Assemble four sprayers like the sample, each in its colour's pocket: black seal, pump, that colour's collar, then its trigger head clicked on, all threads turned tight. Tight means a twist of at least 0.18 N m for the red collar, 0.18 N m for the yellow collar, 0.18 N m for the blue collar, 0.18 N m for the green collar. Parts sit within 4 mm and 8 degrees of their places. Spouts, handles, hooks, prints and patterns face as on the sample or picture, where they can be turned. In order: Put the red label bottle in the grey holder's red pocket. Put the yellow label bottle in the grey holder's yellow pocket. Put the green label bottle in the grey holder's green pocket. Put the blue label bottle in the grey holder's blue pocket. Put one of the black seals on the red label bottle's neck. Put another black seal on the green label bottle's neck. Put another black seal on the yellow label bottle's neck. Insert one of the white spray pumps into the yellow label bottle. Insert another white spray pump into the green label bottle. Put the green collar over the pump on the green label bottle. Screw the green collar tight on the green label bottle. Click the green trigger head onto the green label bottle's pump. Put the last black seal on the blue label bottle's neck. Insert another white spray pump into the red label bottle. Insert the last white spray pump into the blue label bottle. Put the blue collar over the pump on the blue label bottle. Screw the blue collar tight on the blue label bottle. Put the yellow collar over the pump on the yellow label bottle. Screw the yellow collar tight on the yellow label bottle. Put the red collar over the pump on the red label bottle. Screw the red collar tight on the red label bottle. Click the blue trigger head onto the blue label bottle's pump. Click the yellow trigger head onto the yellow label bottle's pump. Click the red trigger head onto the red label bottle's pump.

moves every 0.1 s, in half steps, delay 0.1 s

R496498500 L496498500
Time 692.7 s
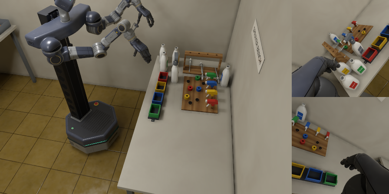C544 R491740584500600500587500451096t515488623i521606624m504606625r487607622l472604602e415742610 L494740697500600500413500549096t515512623i521394624m504394625r487393622l472396602e429745739

hold
Li501500500r500511501l500502501
Li502500500m501500500r500542494l502524507
Li502500500m502500500r502563467l506554496
Lr503551448l507561468
Ll505539455
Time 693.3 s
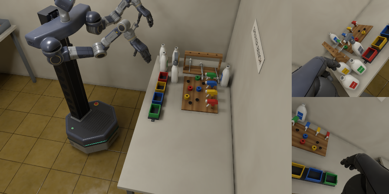C544 R491740584500600500587500451096t515488623i521606624m504606625r487607622l472604602e415742610 L494740697500600500413500549096t515512623i523395624m505394625r488437613l474423609e429745739

Ll501511465
Ll500499484
Lt500499500i501502501m500501500r500499495l500499494
L504504498t500491501i501512501m500509500l501500497
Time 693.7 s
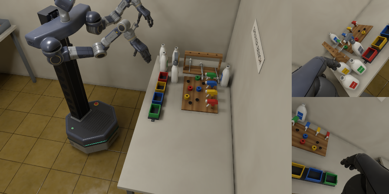C544 R491740584500600500587500451096t515488623i521606624m504606625r487607622l472604602e415742610 L494740697500600500413500549096t515512623i523394624m506394625r490461571l478461563e430745739

L514512499500498500500t500489501i500514501m500512500
L524522500500494500500t500485501i500512500m500512500
L530532500500490498500t500488500i500510499m500512500
L538544501500490498500t500487500i500511500m500512500
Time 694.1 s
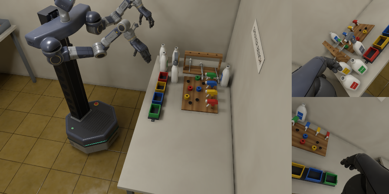C544 R491740584500600500587500451096t515488623i521606624m504606625r487607622l472604602e415742610 L497742697499600500412500548082t515503624i524407626m506404625r490460567l479461560e431747738

L546554501500492500500t500486500i500512500m500512500
L556562502t500487500i500512500m500512500e513526485
L564570502500502498500i500505500m500510500e513528483
L568572503500508498500t500498500i500504500m500505500e520528477
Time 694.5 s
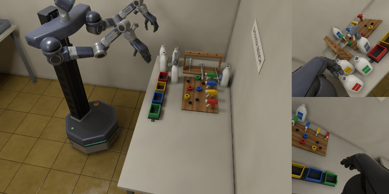C544 R491740584500600500587500451096t515488623i521606624m504606625r487607622l472604602e415742610 L509755697499600500409499542047t515484624i524423625m506420625r490460566l479461560e433753735

L572570505502512498500t500502500i500501500m501500500e528522474
L568564507502510498500t500497500i500504500m500502500r500500499l500500499e530514476
L558556504500506498500t500498500i500501500m500502500e526510478
L546544503t500496500i500502500
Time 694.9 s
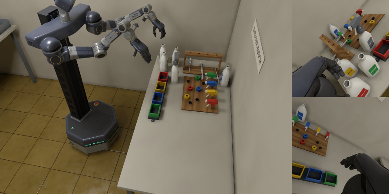C544 R491740584500600500587500451096t515488623i521606624m504606625r487607622l472604602e415742610 L523769698499600500412499548041t515482624i524426625m506425625r490460566l479461560e438757730

L534532502t499500500i500499500
L518520501t500501500l500500501
L504506500t500501500
hold
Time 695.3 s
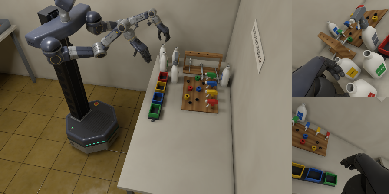C544 R491740584500600500587500451096t515488623i521606624m504606625r487607622l472604602e415742611 L533779699500600500413500550037t515479624i524427625m506427625r490460566l479461559e442758727

hold
hold
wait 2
L496496498
hold
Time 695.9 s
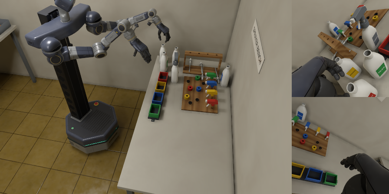C544 R491740584500600500587500451096t515488623i521606624m504606625r487607622l472604602e415742610 L533779699500600500413500549038t515480624i524427625m506427625r490460566l479461560e442759727

L496496500
L496496500
hold
L496502500
L496518500
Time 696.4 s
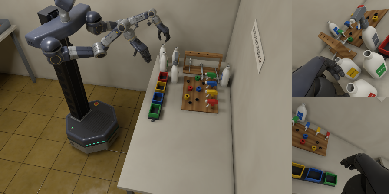C544 R491740584500600500587500451096t515488623i521606624m504606625r487607622l472604602e415742610 L533779699500600500413500549038t515480624i524427625m506427625r490460566l479461560e442759727

L496532500
L496540500
L498542500
L498536500
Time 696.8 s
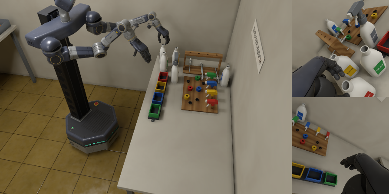C544 R491740584500600500587500451096t515488623i521606624m504606625r487607622l472604602e415742610 L532786699500600500413500550038t515480624i524427625m506427625r490460566l479461560e440762726

L496526498
hold
L496500500
L498498500
